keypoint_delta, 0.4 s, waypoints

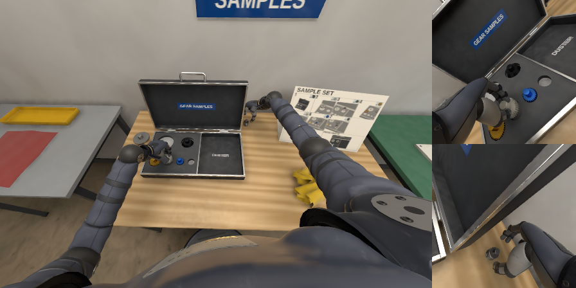R 191 610 635, -2 100 3, -56 -3 83, 52, tips 15 13 124, 24 80 126, 7 80 125, -10 40 66, -21 39 60. L -240 600 353, 1 100 4, -22 4 -98, 12, tips 15 -33 124, 24 -59 124, 6 -61 125, -10 -43 56, -22 -42 51. Base. Head -13 54. Camera 682, 0 81 58, 100 0 0

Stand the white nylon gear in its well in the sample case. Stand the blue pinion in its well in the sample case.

R500506499498500505503499498i500499500m500500500r500500500l499500500 L500500500503499511498500488t500488496i499506498m500508496r500500500l500500501 B500500500
